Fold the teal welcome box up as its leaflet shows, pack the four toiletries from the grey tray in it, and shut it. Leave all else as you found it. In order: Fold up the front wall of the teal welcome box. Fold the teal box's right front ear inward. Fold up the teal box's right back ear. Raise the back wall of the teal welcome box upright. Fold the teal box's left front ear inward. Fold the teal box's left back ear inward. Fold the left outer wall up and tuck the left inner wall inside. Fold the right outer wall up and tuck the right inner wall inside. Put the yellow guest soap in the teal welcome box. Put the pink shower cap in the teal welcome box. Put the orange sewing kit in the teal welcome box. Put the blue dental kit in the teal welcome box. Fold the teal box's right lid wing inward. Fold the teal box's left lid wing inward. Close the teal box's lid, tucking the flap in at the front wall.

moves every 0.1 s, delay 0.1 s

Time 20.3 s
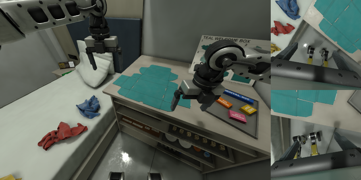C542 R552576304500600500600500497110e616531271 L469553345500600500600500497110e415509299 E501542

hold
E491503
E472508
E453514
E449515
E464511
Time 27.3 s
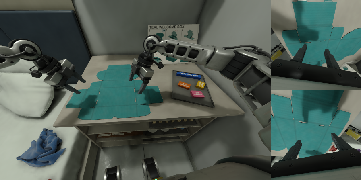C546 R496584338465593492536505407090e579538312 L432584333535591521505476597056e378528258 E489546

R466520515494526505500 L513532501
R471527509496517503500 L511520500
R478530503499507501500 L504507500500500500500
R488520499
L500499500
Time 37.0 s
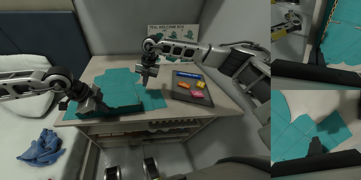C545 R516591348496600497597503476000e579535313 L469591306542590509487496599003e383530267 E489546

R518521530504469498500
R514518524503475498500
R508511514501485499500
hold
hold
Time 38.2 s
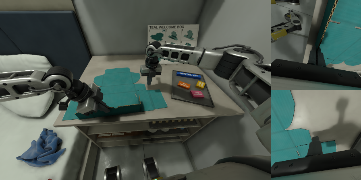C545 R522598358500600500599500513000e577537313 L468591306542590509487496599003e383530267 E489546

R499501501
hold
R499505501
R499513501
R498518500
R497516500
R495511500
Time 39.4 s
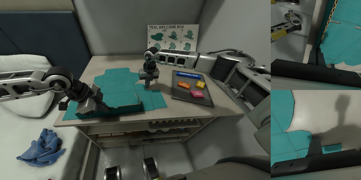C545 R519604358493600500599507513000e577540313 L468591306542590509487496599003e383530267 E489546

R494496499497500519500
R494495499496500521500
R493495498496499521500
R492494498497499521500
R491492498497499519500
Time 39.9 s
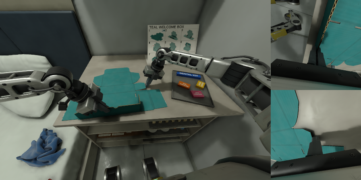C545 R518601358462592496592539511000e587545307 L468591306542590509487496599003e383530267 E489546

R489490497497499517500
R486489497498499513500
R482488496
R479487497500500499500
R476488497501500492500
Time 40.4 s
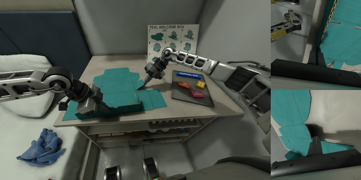C545 R511594356447585494584553511000e588546306 L468591307542590509487496599003e383530267 E489546

R474491497500503486500
R472494497498509481500
R471498497496519479500
R470503497494528479500
R471510498495533482500
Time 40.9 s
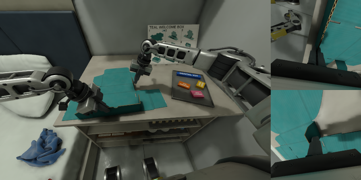C545 R497592354477597497596522485000e568538315 L468591307542590509487496599003e383530267 E489546

R474518498496535484500
R481523498498532486500
R487525499500525489500
R493519500501515493500
R498509501500507497500
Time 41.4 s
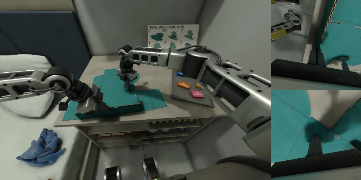C545 R488601353500600500580500440000e549539317 L468591307542590509487496599003e383530267 E489546

hold
hold
R500497502500507501500
R501488502500516501500
R502477503500524500500e505485501
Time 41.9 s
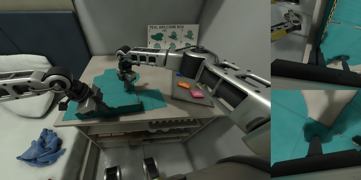C545 R488599353500600500571500430000e549537317 L468591306542590509487496599003e383530267 E489546

R504472503500528500525e506482501 Le501501504
R508472503500529500500
R512475503499528500540
R514481503499525500528
R514486504500520500539
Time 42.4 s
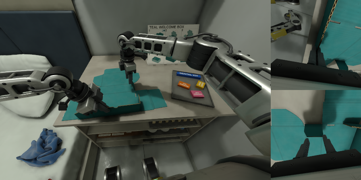C545 R493585354500600500528500404053e554530317 L468591307542590509487496599003e383529267 E489546

R513493504500514500500
R512500502499508500528
R511509502
R510517502500501500500
R506527501
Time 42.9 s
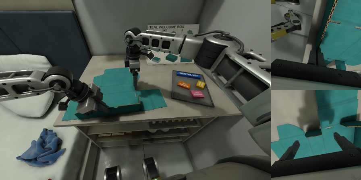C545 R499586355500600500514500401109e560530317 L468591307542590509487496599003e383529267 E489546

R502532499
R501520493
R502503488
R502490488
R502486489
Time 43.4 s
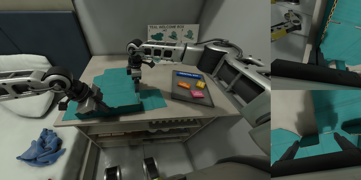C545 R500592351500600501514501401110e564533317 L468591306542590509487496599003e383529267 E489546

R502487487
R502488485
R502489483
R502493480498500499482
R503495478
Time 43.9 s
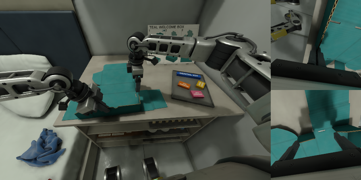C545 R501584344499600503513503401110e568529316 L468591306542590509487496599003e383529267 E489546

R504499476497499499460
R504506477496499499470
R503511480496500499474
R502514485
R502513489498500500489
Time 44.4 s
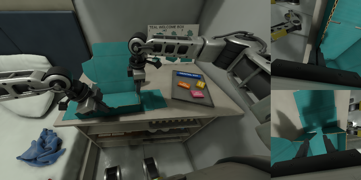C545 R502584334500600502514502401044e572529315 L468591307542590509487496599003e383529267 E489546

R502516492
R502516494498500499494
R501516496
R501515498
hold
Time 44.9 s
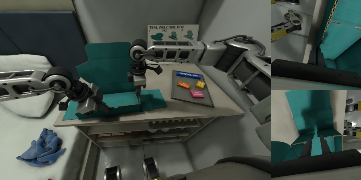C545 R503588330500600502514502401026e573531315 L468591307542590509487496599003e383530267 E489546

hold
hold
L500507501499500501521
L498500500
L493488500
L486475499500500501492
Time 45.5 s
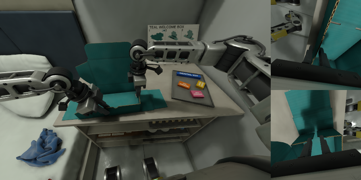C545 R503587330500600501514501401025e574531314 L468590306542591508487497599024e383529266 E489546

L471475495500500505500
L458479491500500509485
L448489487500499513500
L446501484500499515500
L460519485500499511500e490501474
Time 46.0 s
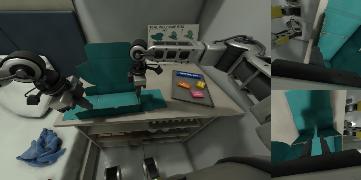C545 R503587330500600501514501401026e574531314 L448580301528596510487494599000e374524251 E489546

L477534488499500506500
L488538499
L493532513499500500500
L497519526498500497500
L501506534497500495500
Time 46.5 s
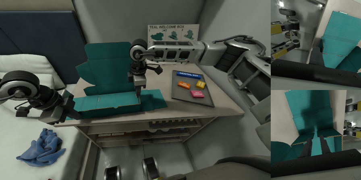C545 R503587330500600501514501401025e573531315 L438594303522597508487494599000e374528250 E489546

L509506535497500495500
L519504532497500495500
L530500524494500495500
L535499515491499494500
L536501501490499493500e517503525
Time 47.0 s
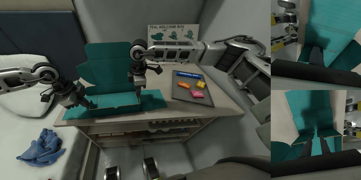C545 R503587330500600501514501401025e574531314 L447595316530595500487504599000e383530266 E489546

L534501491490499493500e513501518
L527501485491499494500e507502509
L518501484494500496500e502503503
Re499504500 L509501489497500498500e500502500
L503501496e499501499
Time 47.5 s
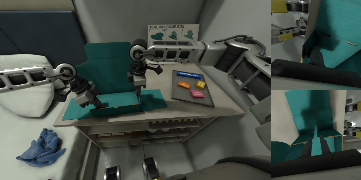C545 R503587330500600501514501401026e574530314 L461595310539591486488520597000e386531271 E489546

R500513501499500500500 Le500501500
Re500503500
hold
hold
hold
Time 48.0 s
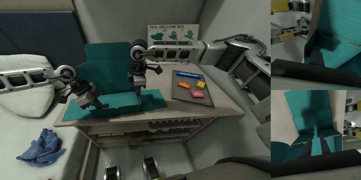C545 R503588330499600501514501401026e574530314 L461596309540591486487520597000e386531271 E489546

L497489506502500500500
L493476513506500501500
L486467518512503500500
L482467519516508499500
L477479515519517497500
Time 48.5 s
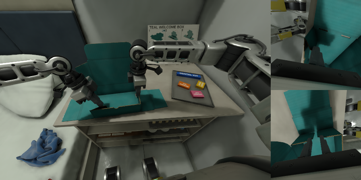C545 R503588330499600501514501401025e573530314 L458585314540592497490508599000e383526266 E489546

L475493509521525495500
L473501506522529494500
L473502506522530494500
L471503509522529492500
L467505513522528490500
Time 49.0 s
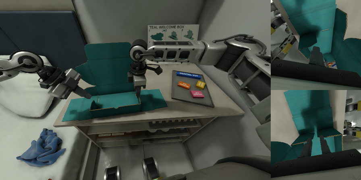C545 R503588330499600501514501401025e574530315 L444582319552585511535468588000e375533252 E489546

L462508521522526487500e497526487
L459512528521523484500e504532501
L464519534516517484500e512529518
L475523538511512488500e521525534
L494525535506507494500
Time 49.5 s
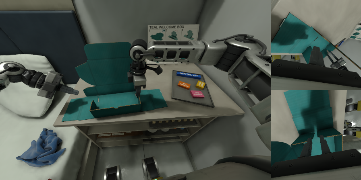C545 R503587330499600501514501401025e574530315 L425587333577563512549431553000e379547257 E489546

L511524529503503499500
L521517514505501502500
L524510498511502503500
L519504483520505507500
L516500475528507511500
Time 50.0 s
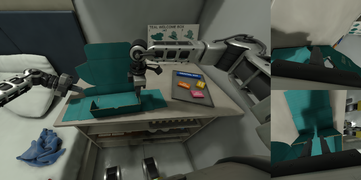C545 R503588330499600501514501401025e574530314 L432596339578560516551423538000e381551258 E489546

L519500474527507518500
L526500478522506524500
L534500487515506527500
L538500496508506528500
L536500510503502527500
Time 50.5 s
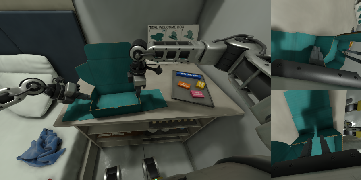C545 R503588330499600501514501401025e574530315 L445596328554576535581442501000e376545252 E489546

L531501521500497524500
L522501526498495519500e531493550
L513501525498495514500e528492539
L505501517499497508500
L501500506
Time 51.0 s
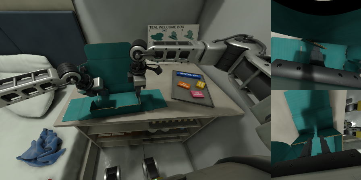C545 R503587330499600501514501401025e573530314 L458596338522590537597475505000e390542274 E489546

L498491496498500500500
L497481489496500499500
L496472483495500499500
L492469479493500499500
L476477479489500502500
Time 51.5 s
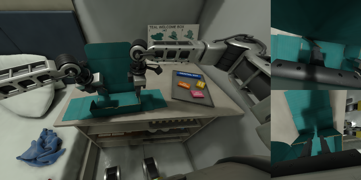C545 R503587330499600501514501401025e574530314 L456586333521592532597475507000e387537271 E489546

L459490480486499504500
L449499482484499505500
L446504482484499506500
L446510484487499507500
L448517486491499507500
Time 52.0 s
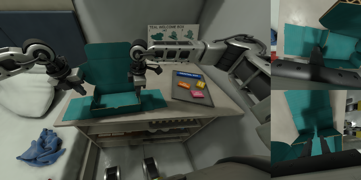C545 R503587330499600501514501401025e574530314 L432583322513599508598487513000e380533261 E489546

L450524487494500506500
L452529489497500506500e490504479
L459528491498500506500e492502482
L468522493499500505500
L481513496
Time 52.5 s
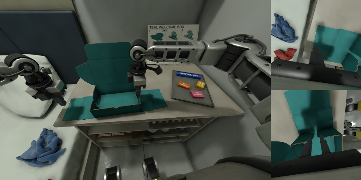C545 R503588330499600501514501401025e574530314 L408595316502600500599498514000e375535251 E489546

L493505499
hold
hold
L500501502
L500502502
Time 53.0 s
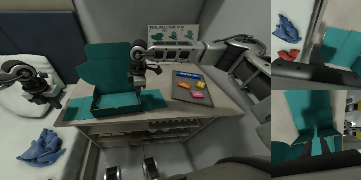C545 R503588330499600501514501401025e574530314 L404598315500600500599500514000e374536250 E489546

L501510503
L502518504
L502519504
L503514503
L507508502
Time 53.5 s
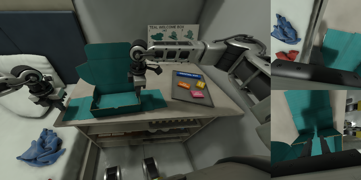C545 R503588330499600501514501401025e574530314 L405604317500600500599500514000e375538252 E489546

L510503502
L510502502500501498500
L507500502500501495500
L505498502502500487500
L506497502503500480500
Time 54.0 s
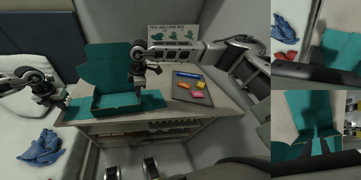C545 R503588330499600501514501401025e574530314 L407604317511599501598489514000e375539251 E489546

L506495502503497475500
L506494502502493472500
L507493502501491471500
L508491503501492472500
L510489503501495476500
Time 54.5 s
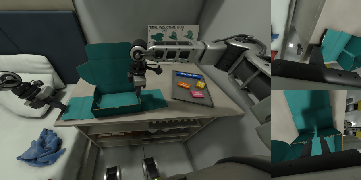C545 R503588330499600501514501401025e574530315 L409601317552585507582448524000e372541243 E489546

L511488504502498481500
L512488504
L512490503501500498500
L514490503500500504500
L516490503499501508510
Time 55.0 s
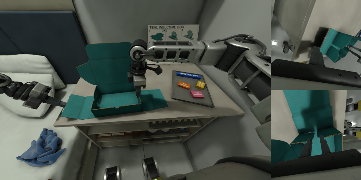C545 R503588330499600501514501401026e574530315 L412594318562578510574437525000e372541241 E489546

L518490504498502511507
L518490504499504514521
L517489503499505516500e503489515
L517486503499505516538e504486517
L517482504500504514500e505489517
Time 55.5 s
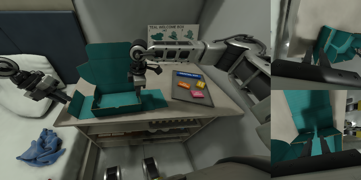C545 R503587330499600501514501401025e574530314 L420587319541591505589459520043e373536248 E489546

L518481504500504512514e507489520
L520484504500503511500e508492520
L523487505499503509503e509493521
L525492505499502506500
L526496505499501504500
